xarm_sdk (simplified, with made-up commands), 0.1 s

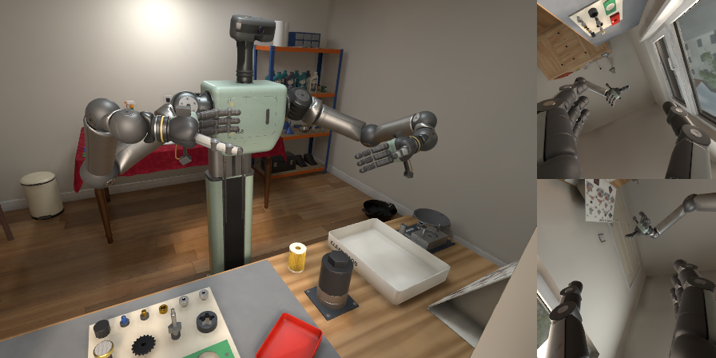R 505 -221 513, 33 94 -7, -92 34 20, 126, tips 0 -75 145, 23 74 147, 0 74 147, -23 74 147. L 580 197 420, 11 -99 -12, 87 3 49, 109, tips 0 64 146, 23 -63 147, 0 -63 147, -23 -63 147. Base. Camera 1136 -472 710, -80 44 -42, 46 88 5
right.set_servo_cartesian([505.1, -220.9, 513.5, 109.4, 77.7, 179.7])
right.set_gripper_position(850)
right.move_thumb(0.0, -75.3, 145.1)
right.move_index(23.0, 73.6, 146.7)
right.move_middle(0.0, 73.6, 146.7)
right.move_ring(-23.0, 73.6, 146.7)
left.set_servo_cartesian([580.4, 196.7, 419.5, 104.1, 59.4, 18.3])
left.set_gripper_position(737)
left.move_thumb(0.0, 63.8, 145.8)
left.move_index(23.0, -63.2, 147.0)
left.move_middle(0.0, -63.2, 147.0)
left.move_ring(-23.0, -63.2, 147.0)
base.move(0.0, 0.0, 0.0)

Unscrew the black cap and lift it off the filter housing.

right.set_servo_cartesian([504.8, -220.8, 513.6, 109.4, 77.8, 179.7])
left.set_servo_cartesian([586.5, 186.6, 403.8, 107.1, 53.0, 14.3])
left.set_gripper_position(755)
left.move_thumb(0.0, 65.4, 145.1)
left.move_index(23.0, -64.3, 146.7)
left.move_middle(0.0, -64.3, 146.7)
left.move_ring(-23.0, -64.3, 146.7)
base.move(0.0, -0.1, 0.0)
